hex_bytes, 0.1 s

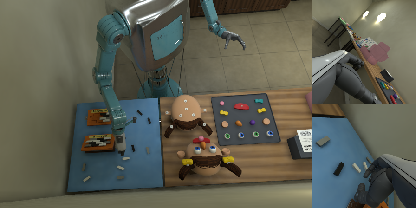R -254 1067 189, -22 97 -3, 10 -1 -100, 9, tips 17 30 106, 18 64 108, 6 43 74. L 446 1035 808, 0 0 -100, -100 -2 0, 96, tips 15 12 123, 21 -106 124, 4 -106 125. Base. Camera 1114, -5 92 38, 100 6 0

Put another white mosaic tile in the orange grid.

7F88B685C80275B7E9E70800800800800800800800800800800800800800800800000800800800800800800800800800800800800
